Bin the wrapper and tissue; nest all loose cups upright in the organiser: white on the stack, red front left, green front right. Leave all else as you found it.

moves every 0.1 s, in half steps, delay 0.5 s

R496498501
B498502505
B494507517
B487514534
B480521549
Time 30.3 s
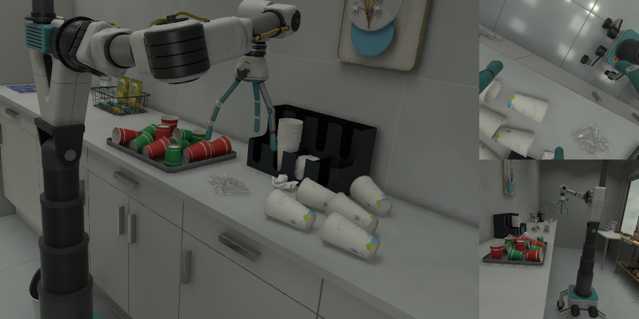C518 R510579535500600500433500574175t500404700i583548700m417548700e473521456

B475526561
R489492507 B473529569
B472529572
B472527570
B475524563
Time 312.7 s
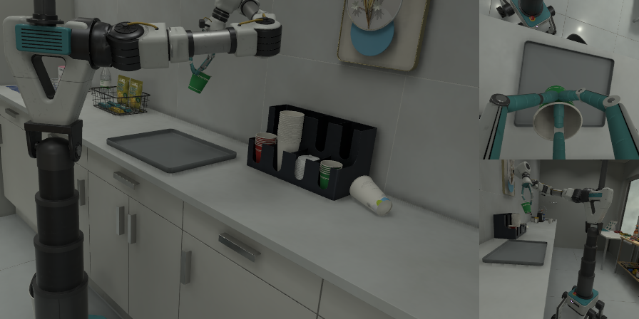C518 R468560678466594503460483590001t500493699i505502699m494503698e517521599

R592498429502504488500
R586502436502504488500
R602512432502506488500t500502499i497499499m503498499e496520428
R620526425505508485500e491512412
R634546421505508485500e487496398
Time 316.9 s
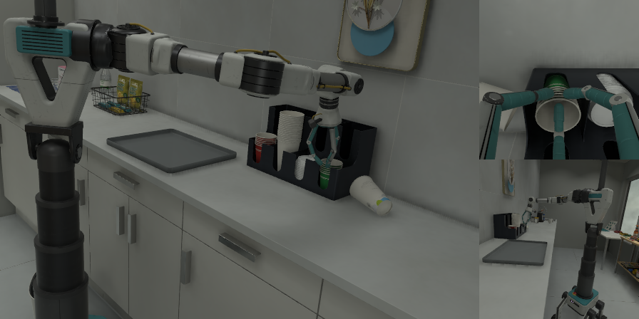C518 R580619618511598519474485595016t500485699i512507699m488507699e514539536

R496496501
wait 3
R498490501
R498482499
R508472494
R520468483499498498500t500497500i504502500m497502500
R543468467497498495500t500491500i508505500m492505500
R565472450497498491500t500486500i512507500m488507500e505500512
R589482433495500488500t500484500i514508500m486508500e506502516
R605490421494500484500t500483500i515509500m485509500e508506521
R613504415494498484500t500483500i516509500m485509500e512504531
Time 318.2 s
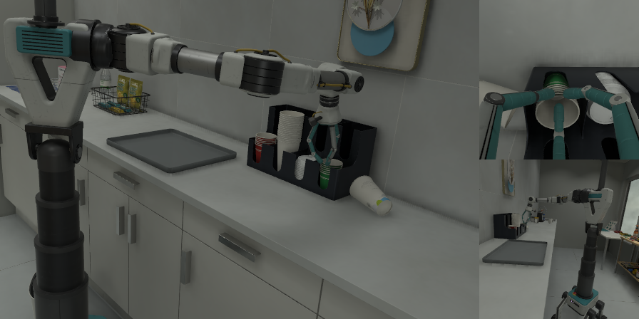C518 R581617618511598519474484595016t500486699i512507699m488507699e514538536

R612516419492498483500t500483500i516509500m485509500e511508539
R596530429492498483500t500484500i515508500m486508500e513516541
R577538444494498486500t500490500
R549540460495500488500m495503500
R528536475497500491500
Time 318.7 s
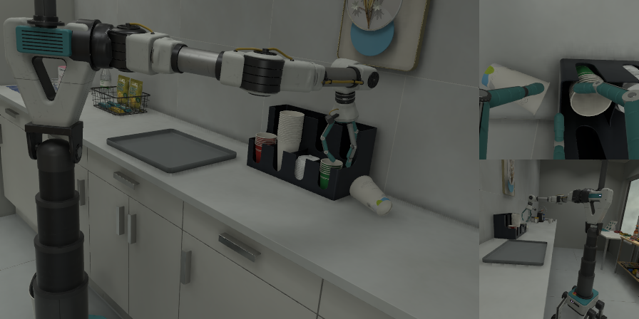C518 R595612608517597517472488595055t500465699i529517699m471517699e514538536

R512522487
R502510494
hold
hold
hold
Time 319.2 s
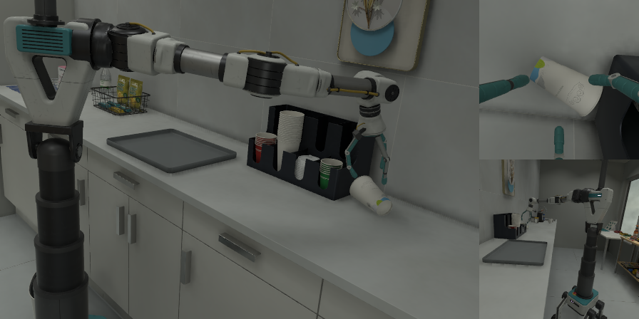C518 R615618593526596513470495595098t500444699i548527699m452528699e516540542

R496506501
R496514501
R497530503
R499540504
R501546504
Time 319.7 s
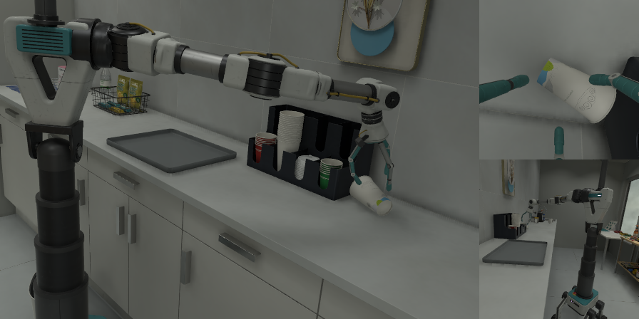C518 R618622592528595512470496595099t500444699i549528699m452528699e516541542

R503546505
R501542502
R499538502
R499532502
R499528502
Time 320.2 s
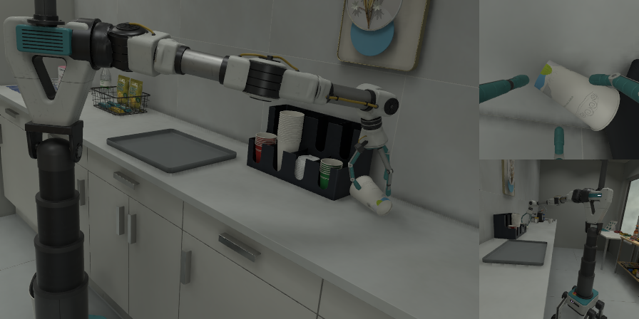C518 R618627592528595512470496595099t500444699i549528699m452528699e516542543

R497522503
R496514501
hold
hold
hold
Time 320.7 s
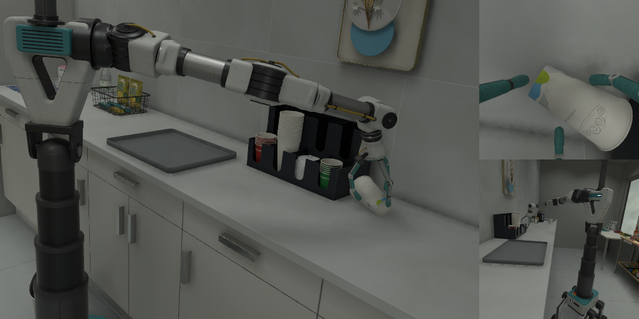C518 R620636593528595512470496595099t500444699i549528699m452528699e517546549

R488496498t500503500i497499500m503498500
Rt500509500i492496500m507496500
Rt500512500i489494500m511494500
Rt500503500i496498500m504498500
Rt500506499i492495499m508495499
Rm507496499
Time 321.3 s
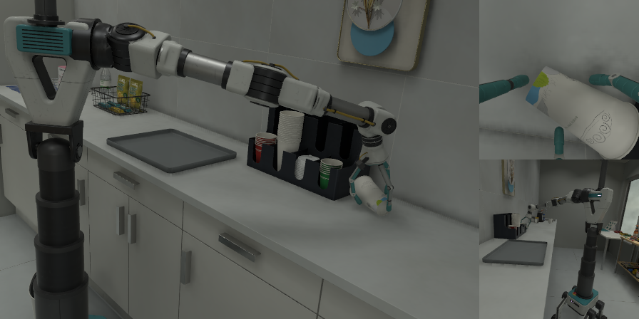C518 R621639593528595512470497595099t500444699i549528699m452528699e518548552

R490494499t500506500i492496500m508496500
R490484499i492497500m508497500
R490470499
R490444499
R488422497
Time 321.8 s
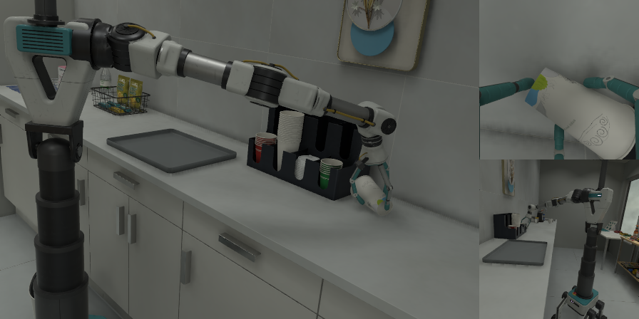C518 R621639593528595512470496595080t500454699i540523699m460523699e518548551

R490418497e503480497
R490430499m507498499
R492454500
R492476500
hold
